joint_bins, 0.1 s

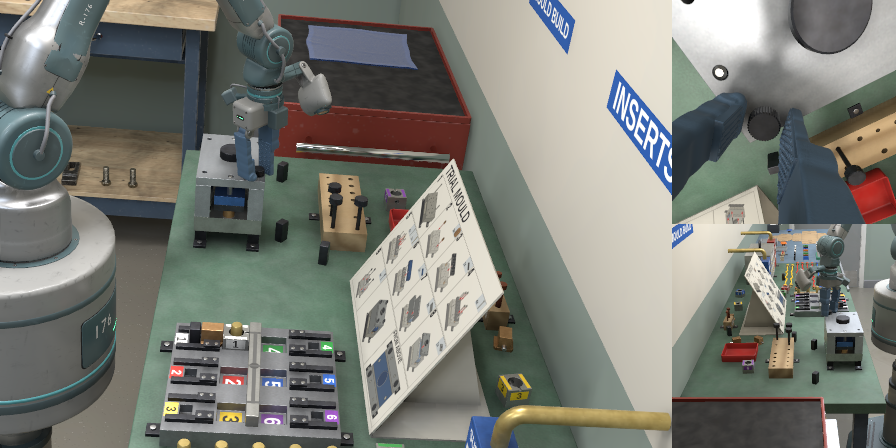R joints -51 24 119 1 32 82, 330 380 154, 5 7 -100, 53 85 9, 32. Torso joints 276. Base. Camera 658 -1260 967, -10 87 -48, 98 17 11

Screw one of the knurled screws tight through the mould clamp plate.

128 128 127 133 131 78 92 128 128 128 128
